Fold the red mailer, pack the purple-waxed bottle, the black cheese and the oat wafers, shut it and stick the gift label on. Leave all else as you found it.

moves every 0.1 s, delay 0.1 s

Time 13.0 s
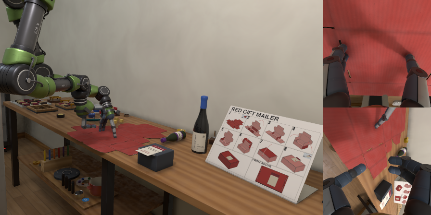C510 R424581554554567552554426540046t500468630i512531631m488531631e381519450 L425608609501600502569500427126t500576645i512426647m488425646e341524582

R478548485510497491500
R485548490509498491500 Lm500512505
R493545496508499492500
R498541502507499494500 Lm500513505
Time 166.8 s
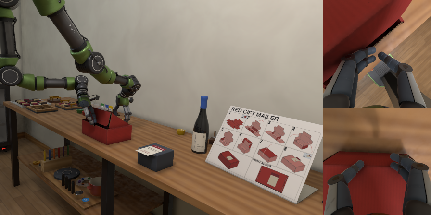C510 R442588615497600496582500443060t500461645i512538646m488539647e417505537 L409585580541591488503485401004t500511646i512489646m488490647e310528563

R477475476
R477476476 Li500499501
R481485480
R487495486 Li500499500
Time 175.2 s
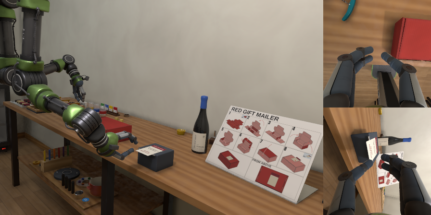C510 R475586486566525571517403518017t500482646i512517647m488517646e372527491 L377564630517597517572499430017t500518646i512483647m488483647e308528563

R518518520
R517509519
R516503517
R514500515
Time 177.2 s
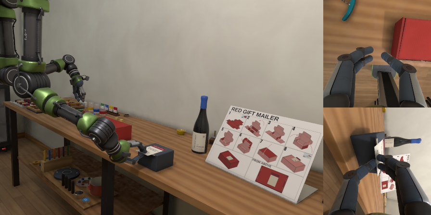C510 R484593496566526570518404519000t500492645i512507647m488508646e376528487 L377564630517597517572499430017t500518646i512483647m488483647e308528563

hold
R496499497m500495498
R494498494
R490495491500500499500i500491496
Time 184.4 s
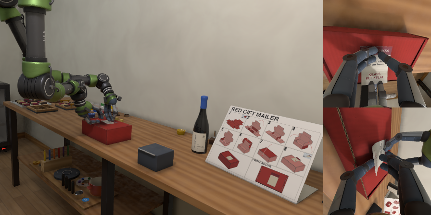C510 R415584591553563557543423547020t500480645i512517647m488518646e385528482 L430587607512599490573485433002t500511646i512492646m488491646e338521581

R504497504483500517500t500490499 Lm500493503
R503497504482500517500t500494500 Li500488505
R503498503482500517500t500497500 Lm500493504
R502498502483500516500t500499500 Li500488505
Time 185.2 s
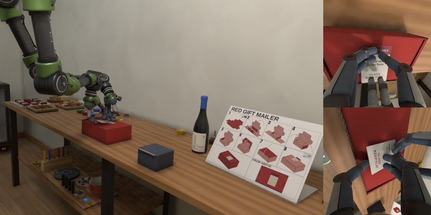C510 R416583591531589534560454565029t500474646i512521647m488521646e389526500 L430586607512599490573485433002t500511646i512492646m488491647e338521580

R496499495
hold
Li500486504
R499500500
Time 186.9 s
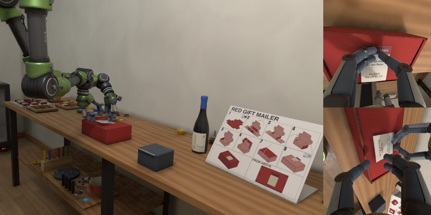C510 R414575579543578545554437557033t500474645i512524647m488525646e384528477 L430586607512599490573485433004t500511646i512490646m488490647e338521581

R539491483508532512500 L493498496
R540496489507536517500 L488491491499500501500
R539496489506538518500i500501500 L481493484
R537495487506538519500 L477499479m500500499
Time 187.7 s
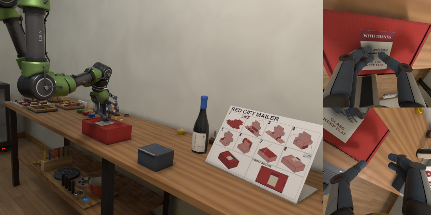C510 R437571569543587526590456497050t500466645i512533646m488533646e384528481 L424585601512599491573485433010t500511646i512481649m488487648e330524575

R536489480507536521500 L494500492i500504500m500501499
R535487478508536521500 L489492487i500504500
R534485476508535522500 L483493480i500503501
R531483475508533521500 L479498477i500503500
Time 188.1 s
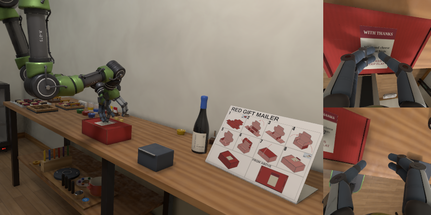C510 R448568563531594517588479458050t500466645i512533646m488533646e387528485 L423586600511599490573485433005t500511646i512487648m488490647e329525574

R521486481506524516500 L482507481i500503499
R511491489504514509500 L488513488
Li500501499
L498507499
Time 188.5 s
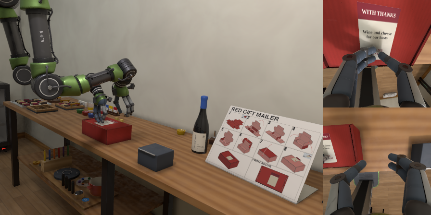C510 R456564556517597517574499433050t500466645i512533646m488533646e390528487 L418587594511599490573485433004t500511646i512490647m488490646e322527570

hold
Li500497501m500499501
R500500499
Li500496502
Li500495503m500498502
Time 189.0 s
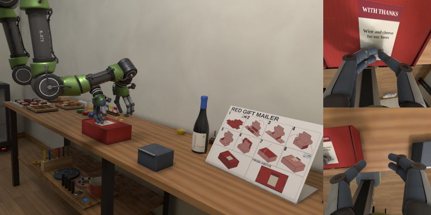C510 R456563556517597517573500432050t500466645i512533646m488533646e390528487 L417587594512599490573485433002t500511646i512492645m488491645e322527570

hold
L499497499t500509500i500485503m500488502
L499483499t500517500i500473502m500476502
L494470503501500500500t500516500i500469501m500472501
L486460511502500500500i500479499m500483499
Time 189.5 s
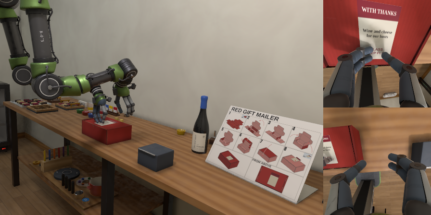C510 R456564556517597517573500432050t500466645i512533646m488533646e390528487 L417585594511599490573485433028t500522646i512476648m488477648e322527570

L473460522505500499500i500498499m500498499
L460467534508500498500i500506500m500505500
L450475542510500498500i500508500m500505500
L445481547511499498500
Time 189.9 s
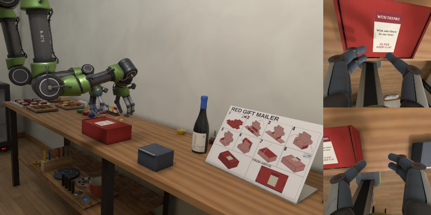C510 R456563556517597518573500432050t500466645i512533646m488533646e390528487 L407573603513599497573488432041t500529646i512470647m488471647e316528568

L443482549512499499500
L443483550512499499500
L443483550512499499500
L443483549512499498500
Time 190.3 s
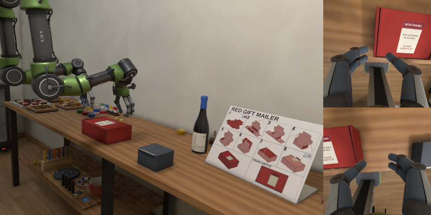C510 R456563556517597517573500432050t500466645i512533646m488533646e390528487 L390567618515598509573495432040t500529646i512472647m488471647e309528564

L452485541510499499500
L468490527
L484495513504500500500
hold
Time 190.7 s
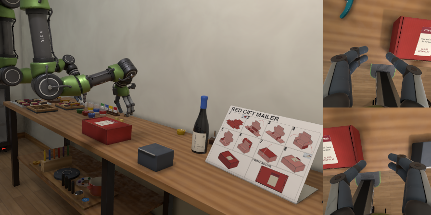C510 R456563556517597517573500432050t500466645i512533646m488533646e390528487 L378564628516597517574499432040t500529646i512472647m488471647e307528562

L498500501
hold
hold
hold
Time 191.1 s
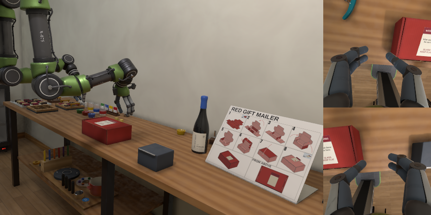C510 R456564556517597517573500432050t500466645i512533646m488533646e390528487 L377564629516597518573500432040t500529646i512472647m488471647e307528561

hold
hold
hold
hold
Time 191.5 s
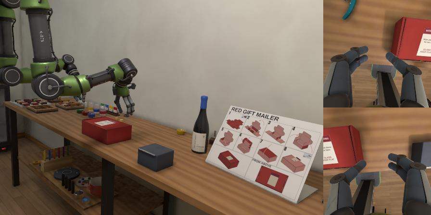C510 R456563556517597517573500432050t500466645i512533646m488533646e390528487 L377564629516597518573500432040t500529646i512472647m488471647e307528561

hold
hold
hold
hold
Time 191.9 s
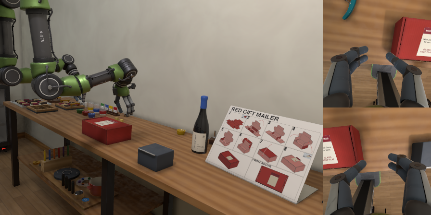C510 R456563556517597517573500432050t500466645i512533646m488533646e390528487 L377564629516597518573500432040t500529646i512472647m488471647e307528561

done
